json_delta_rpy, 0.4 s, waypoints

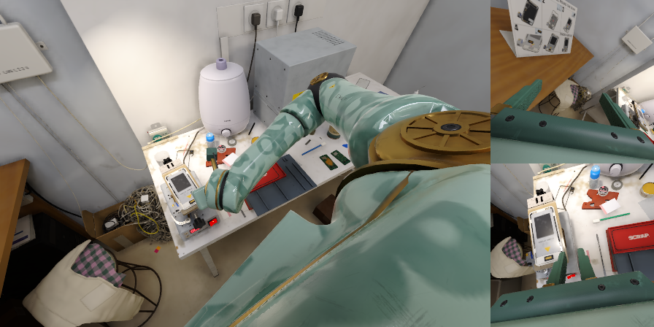R 394 -214 142, 57 -14 -81, -25 -97 0, 22. L 239 457 247, 91 -6 -41, 10 -93 36, 110. Base. Head -46 51. Camera 105 -55 656, 43 -45 -78, -72 -69 0

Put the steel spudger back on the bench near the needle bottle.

{"right": {"position": {"x": -40.0, "y": -64.0, "z": -90.4}, "rotation": {"roll": -0.9, "pitch": -2.9, "yaw": -3.0}}, "left": {"position": {"x": 0.3, "y": 0.3, "z": -0.4}}, "head": {"pan": 0.1, "tilt": 0.0}}
